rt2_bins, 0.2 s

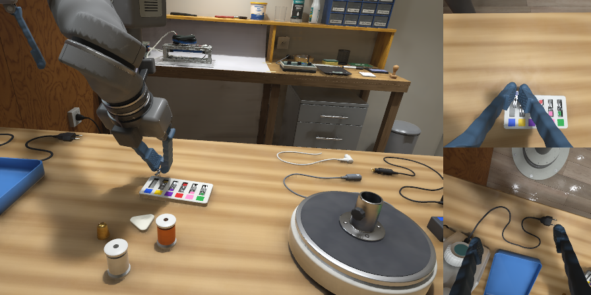R 473 136 176, 0 0 -100, -79 62 0, 124. L 441 523 40, -50 -9 -86, -20 98 1, 4. Camera 824 841 319, -80 -40 -44, -47 88 5

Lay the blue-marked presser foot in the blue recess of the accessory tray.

0 128 128 128 128 128 128 0 133 128 125 128 129 138 255
